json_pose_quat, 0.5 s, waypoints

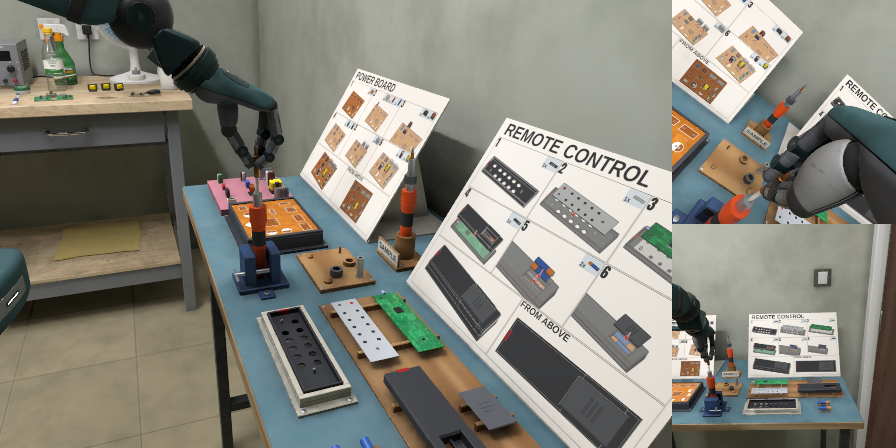R 508 177 209, 8 7 -99, 95 28 10, 0, tips 16 39 124, 24 52 126, 6 53 125. Base. Camera 614 -568 431, 2 92 -40, 100 -1 2
{"arm": {"position": [0.508, 0.177, 0.209], "rotation": [0.012, 0.597, 0.800, 0.054], "gripper": 0.000, "thumb": [0.016, 0.039, 0.124], "index": [0.024, 0.052, 0.126], "middle": [0.006, 0.053, 0.125]}, "base": [0.000, 0.000, 0.000]}

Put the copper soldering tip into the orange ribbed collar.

{"arm": {"position": [0.509, 0.177, 0.193], "rotation": [0.013, 0.597, 0.801, 0.054], "thumb": [0.016, 0.044, 0.122], "index": [0.023, 0.049, 0.125], "middle": [0.006, 0.051, 0.124]}}
